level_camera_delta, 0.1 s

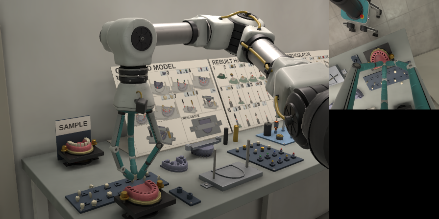R -60 328 710, 1 100 -2, -97 1 26, 4, tips 0 -9 200, 9 6 199, -5 4 199. Base. Camera 417, 0 25 97, 100 -1 0

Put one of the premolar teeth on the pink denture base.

R497502487499445501496t500503499i496497498m504498499
